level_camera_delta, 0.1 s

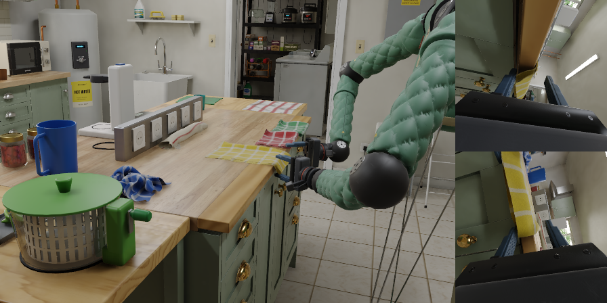R 246 491 1658, -98 0 -22, 0 -100 0, 58. L 193 491 1502, -62 1 78, 0 -100 1, 58. Base. Camera 1400, 1 28 96, 100 -2 0

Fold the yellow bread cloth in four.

R508497497500500500500 L508497498500500500500 B500500500
